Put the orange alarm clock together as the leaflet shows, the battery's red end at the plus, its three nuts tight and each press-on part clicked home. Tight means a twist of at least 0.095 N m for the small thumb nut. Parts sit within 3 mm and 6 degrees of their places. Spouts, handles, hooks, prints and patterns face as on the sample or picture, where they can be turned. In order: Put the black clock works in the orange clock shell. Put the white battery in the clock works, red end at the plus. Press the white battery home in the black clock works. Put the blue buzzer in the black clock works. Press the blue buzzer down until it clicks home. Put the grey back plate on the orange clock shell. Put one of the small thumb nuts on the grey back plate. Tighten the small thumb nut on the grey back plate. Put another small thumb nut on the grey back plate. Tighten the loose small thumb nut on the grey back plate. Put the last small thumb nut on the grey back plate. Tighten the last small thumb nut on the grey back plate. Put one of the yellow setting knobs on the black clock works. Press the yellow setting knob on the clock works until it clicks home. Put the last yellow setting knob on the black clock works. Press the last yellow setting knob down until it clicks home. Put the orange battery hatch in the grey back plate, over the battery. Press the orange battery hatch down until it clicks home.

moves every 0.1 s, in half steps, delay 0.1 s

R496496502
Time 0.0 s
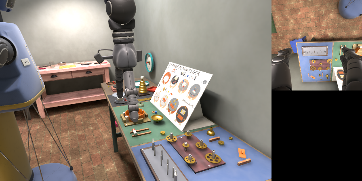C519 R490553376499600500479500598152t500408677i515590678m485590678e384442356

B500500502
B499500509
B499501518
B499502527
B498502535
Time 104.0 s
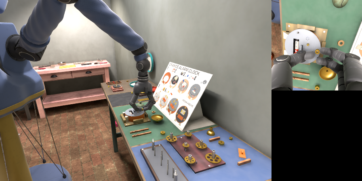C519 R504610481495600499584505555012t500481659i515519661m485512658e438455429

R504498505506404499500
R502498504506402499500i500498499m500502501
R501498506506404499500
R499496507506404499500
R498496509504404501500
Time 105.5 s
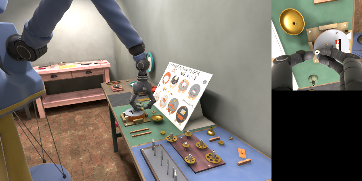C519 R502610485494600499404494474013t500481659i515517660m485517660e444433459

R492496497506404499500
R492496494506404499500
R492496494506404499500
R495496494506404499500m500501501
R498498493506404502500
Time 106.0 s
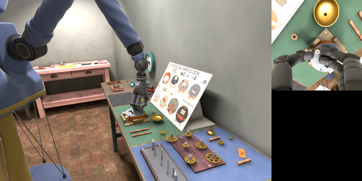C519 R501609484495600498464497407013t500481659i515517660m485516660e446427472

R498498493504418501500
R498496496503458500500
R497496498501488498500
hold
hold
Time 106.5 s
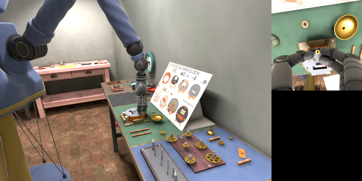C519 R501609483495600498511499401013t500481659i515517660m485517660e446426477

R498496499500504500500t500506499i500495500m500495500
R498496499500508500500
R498496499500508500500i500495500m500495500
R498496499500506500500t500499500i500501500m500495500
R498496499500508500500m500495500
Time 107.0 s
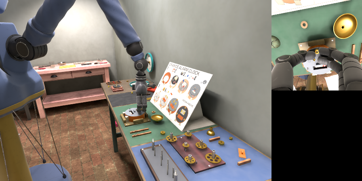C519 R501609483495600499506499400005t500485659i515514661m485512660e446426476

R497496500500514500500t500500499i500499499m500500499
R498498503498546499500t500505498i500494498m500498498e503518470
R499498504496580499500t500502500i500497500m500498500
R502498504496594499500t500501500i500499500m500500501
R502498504496596499500t500505497i500495497m500497499
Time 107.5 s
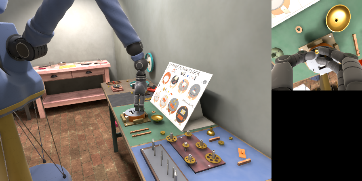C519 R501609484495600499462497407003t500485659i515514661m485508659e445428468

R504498505496598499500t500510494i500492495m500494496
R504498505494596501500t500513492i500489494m500492495
R503498502494598501500
R504498501494598501500t500513492i500486493m500495498
R503498500496596499500
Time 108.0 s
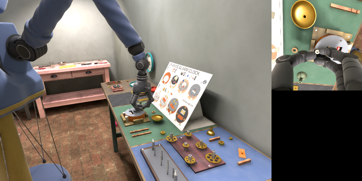C519 R503609485495600499403495477000t500487658i515515661m485501656e444434456

R503498500494596498500i500485493
R502498497493598499500m500497499
R502500497494598501500
R502500497496596499500e503540460
R501500496496596499500
